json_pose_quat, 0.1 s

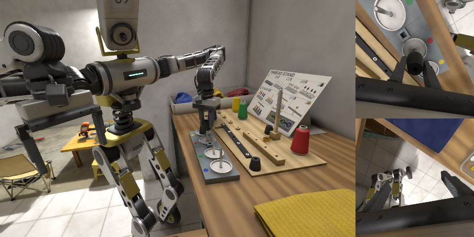R 310 -347 1037, 0 0 -100, 0 -100 0, 110. L 344 154 913, 0 0 -100, -100 5 0, 35. Base. Camera 681 -445 1208, -60 72 -35, 79 61 -9
{"right": {"position": [0.310, -0.347, 1.037], "rotation": [0.000, 1.000, 0.000, 0.000], "gripper": 0.110}, "left": {"position": [0.344, 0.154, 0.913], "rotation": [0.000, -0.690, 0.724, 0.003], "gripper": 0.035}, "base": [0.000, 0.000, 0.000]}

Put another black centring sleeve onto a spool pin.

{"left": {"position": [0.344, 0.154, 0.880], "rotation": [0.000, -0.690, 0.723, 0.002], "gripper": 0.025}}
